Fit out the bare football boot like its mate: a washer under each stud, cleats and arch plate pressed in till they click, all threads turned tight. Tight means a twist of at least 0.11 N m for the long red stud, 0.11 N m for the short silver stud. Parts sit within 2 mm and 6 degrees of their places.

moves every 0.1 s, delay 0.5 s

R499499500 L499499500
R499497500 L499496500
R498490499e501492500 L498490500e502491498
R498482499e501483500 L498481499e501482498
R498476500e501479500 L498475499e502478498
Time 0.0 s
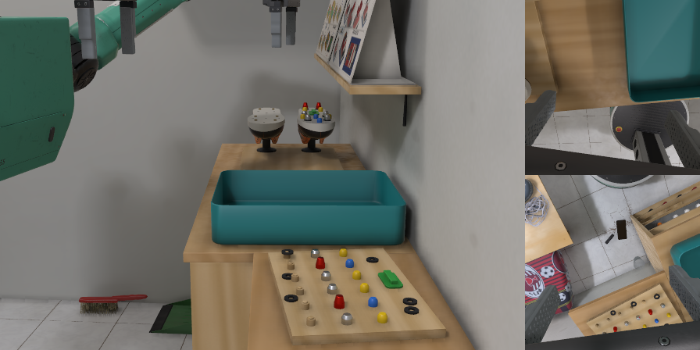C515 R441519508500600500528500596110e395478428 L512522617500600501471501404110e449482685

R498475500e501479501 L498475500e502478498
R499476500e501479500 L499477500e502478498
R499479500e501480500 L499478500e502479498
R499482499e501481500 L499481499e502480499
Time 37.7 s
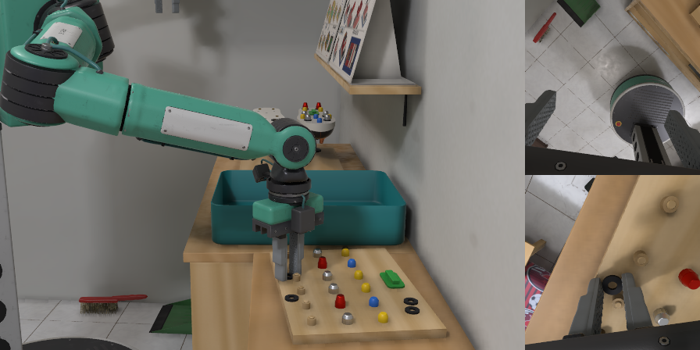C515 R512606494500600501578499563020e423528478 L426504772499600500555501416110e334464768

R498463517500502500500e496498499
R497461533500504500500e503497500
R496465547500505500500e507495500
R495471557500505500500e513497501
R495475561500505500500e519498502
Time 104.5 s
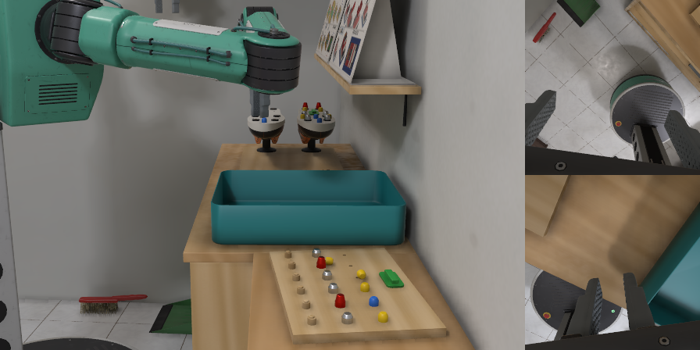C515 R498564628500600501564500423023e499524531 L426504772499600500555501416110e333464768

R494508435
R495508435500499500500e437473461
R496508436
R500509436
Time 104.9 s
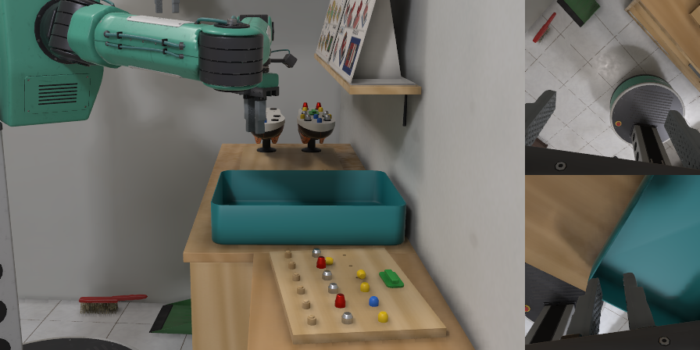C515 R496569599500600500565500424023e479517503 L426504772499600500555501416110e333464768

R504509436499499500500
R508509436e458485490
R512509437
R516509438
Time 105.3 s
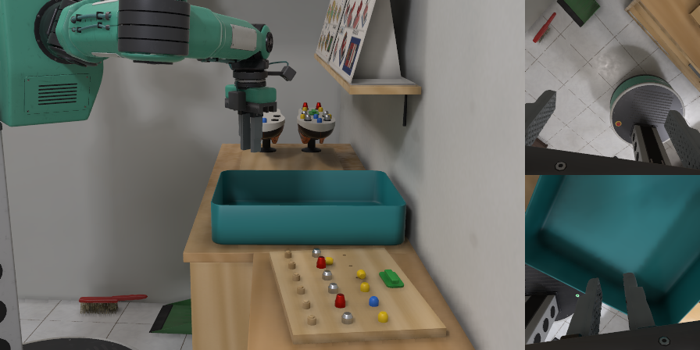C515 R494573570500600501566501425023e450504485 L426504772499600500555501416110e333464768

R520509439499499500500e487497498
R525508441e497503499
R528508444500499499500e504505500
R532508446e512507501
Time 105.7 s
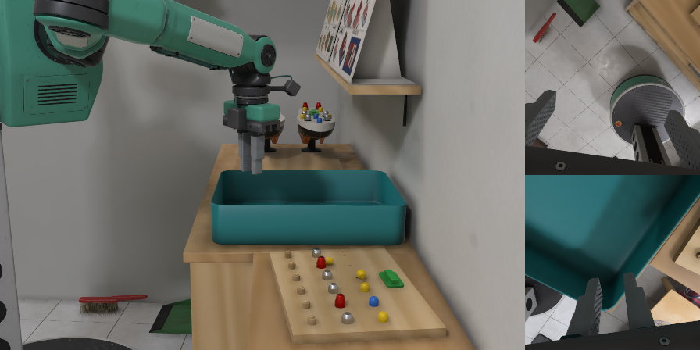C515 R497578542500600501566501425023e430496480 L426504772499600500555501416110e333464768

R536508448e522508503
R537508449499499500500e526511504
R539508450e531514506
R540508451e534517508
